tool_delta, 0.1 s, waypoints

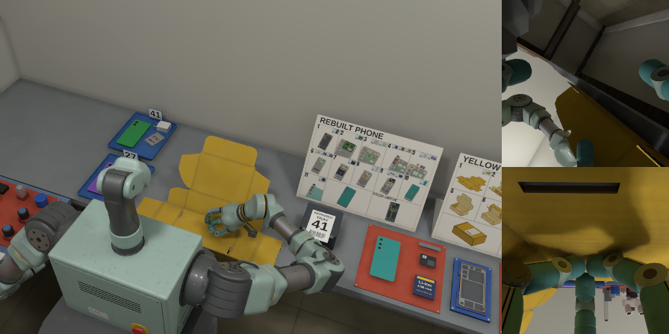R -55 1335 1064, -67 70 25, -63 -34 -70, 5, tips 0 -9 142, 7 6 144, -12 7 146. L -231 1363 935, 89 41 -19, -26 81 52, 101, tips 0 58 146, 50 -29 146, -51 -29 146. Base. Camera 2151, 4 71 71, 100 -6 0

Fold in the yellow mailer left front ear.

R508501507500502501509t500493504i506502503m500500500 L500500500500500500501t500500500i500500500m499500500 B500500500
